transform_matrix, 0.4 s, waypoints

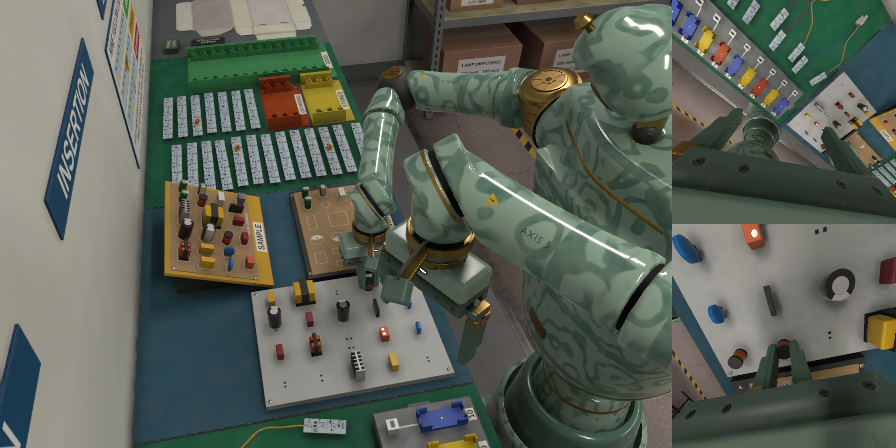R 406 -207 21, 0 1 -100, 100 0 0, 17. L 437 165 359, 0 0 -100, 50 -87 0, 110. Base. Camera 627 589 931, -14 -72 -68, -98 20 -1
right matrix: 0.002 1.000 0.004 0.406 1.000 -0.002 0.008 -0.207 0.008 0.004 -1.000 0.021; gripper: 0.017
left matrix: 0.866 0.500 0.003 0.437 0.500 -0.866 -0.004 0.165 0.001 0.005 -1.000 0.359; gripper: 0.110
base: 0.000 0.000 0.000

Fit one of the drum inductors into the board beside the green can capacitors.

right matrix: 0.003 1.000 0.005 0.407 1.000 -0.003 0.008 -0.208 0.008 0.005 -1.000 0.035; gripper: 0.000
left matrix: 0.866 0.500 0.003 0.437 0.500 -0.866 -0.004 0.165 0.000 0.004 -1.000 0.359
